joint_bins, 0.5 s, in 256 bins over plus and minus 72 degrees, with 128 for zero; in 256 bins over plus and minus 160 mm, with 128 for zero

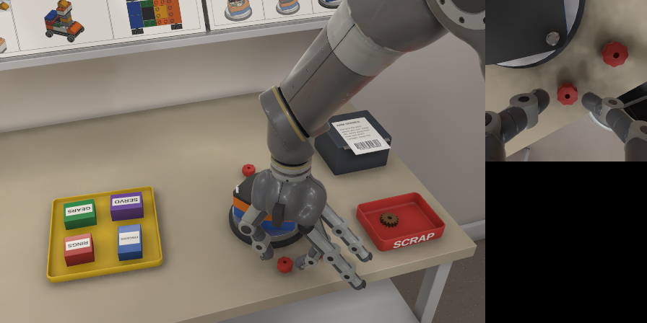R joints -52 26 -28 119 7 45 120, 465 216 838, -1 0 -100, -50 -87 0, 36, tips 0 -31 176, 30 125 157, 0 28 178, -30 125 157. Torso joints 682. Base. Camera -134 397 1514, 78 -14 -61, -18 -98 0

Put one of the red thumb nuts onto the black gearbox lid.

129 131 129 128 131 125 127 51 128 132 128 128 128 128 128 125 128 128 128 128 128 128 128 128
